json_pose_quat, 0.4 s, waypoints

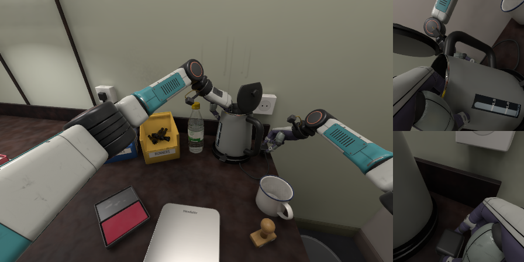R 750 -210 38, -19 52 -83, 98 12 -15, 15, tips 15 21 122, 17 70 123, 7 32 73, -8 28 66, -17 30 58. L 747 -5 171, 37 -7 -93, 5 100 -6, 0, tips 16 -40 122, 21 -54 120, 5 -53 122, -12 -58 119, -27 -67 108. Camera 175 13 444, 85 13 -51, 15 -99 0
{"right": {"position": [0.750, -0.210, 0.038], "rotation": [0.259, -0.649, -0.703, -0.132], "gripper": 0.015, "thumb": [0.015, 0.021, 0.122], "index": [0.017, 0.070, 0.123], "middle": [0.007, 0.032, 0.073], "ring": [-0.008, 0.028, 0.066], "little": [-0.017, 0.030, 0.058]}, "left": {"position": [0.747, -0.005, 0.171], "rotation": [0.190, 0.019, 0.981, -0.033], "gripper": 0.000, "thumb": [0.016, -0.040, 0.122], "index": [0.021, -0.054, 0.120], "middle": [0.005, -0.053, 0.122], "ring": [-0.012, -0.058, 0.119], "little": [-0.027, -0.067, 0.108]}}

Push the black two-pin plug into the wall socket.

{"right": {"position": [0.750, -0.208, 0.040], "gripper": 0.000, "thumb": [0.018, 0.053, 0.110], "index": [0.021, 0.034, 0.111], "middle": [0.007, 0.032, 0.070], "ring": [-0.008, 0.028, 0.064], "little": [-0.017, 0.031, 0.058]}, "left": {"position": [0.747, -0.003, 0.171], "rotation": [0.194, 0.017, 0.980, -0.049], "thumb": [0.023, -0.083, 0.089], "index": [0.020, -0.046, 0.118], "middle": [0.005, -0.042, 0.116], "ring": [-0.011, -0.054, 0.117], "little": [-0.029, -0.061, 0.107]}}
